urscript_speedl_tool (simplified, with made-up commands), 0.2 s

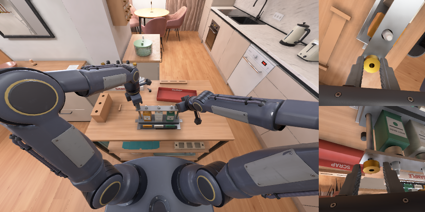R 121 503 383, -24 82 52, -91 0 -42, 36. L -130 502 383, 0 100 0, 42 0 -91, 25. Base. Head 0 53. Camera 684, 0 80 61, 100 0 0

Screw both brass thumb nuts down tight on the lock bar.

right: speedl(in_tool([-0.001, -0.003, 0.000, 0.00, 0.05, 0.00]), a=5)
right: rq_move(171)
left: speedl(in_tool([0.000, 0.000, 0.000, 0.00, 0.00, 0.00]), a=5)
left: rq_move(226)
set_base([0.000, 0.000, 0.00])
set_head([0.00, 0.00])
